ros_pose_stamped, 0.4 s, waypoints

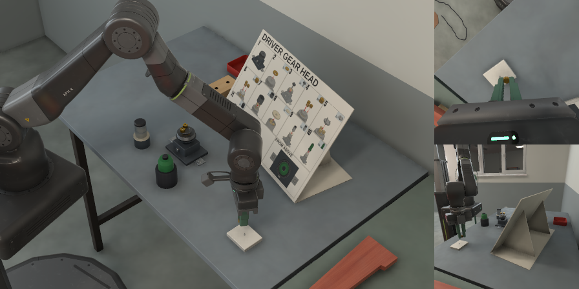R 281 -545 836, 0 0 -100, 72 69 0, 12. Base. Camera -607 -1080 2022, 61 42 -67, 57 -82 0
pose: {position: {x: 0.2806, y: -0.5446, z: 0.8360}, orientation: {x: 0.394, y: 0.919, z: -0.002, w: 0.002}}
gripper: {position: 0.0116}
base: {forward: 0.0000, left: 0.0000, turn_left: 0.000}

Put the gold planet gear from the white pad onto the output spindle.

pose: {position: {x: 0.3568, y: -0.4162, z: 0.8826}, orientation: {x: 0.498, y: 0.867, z: -0.001, w: 0.005}}
gripper: {position: 0.0000}
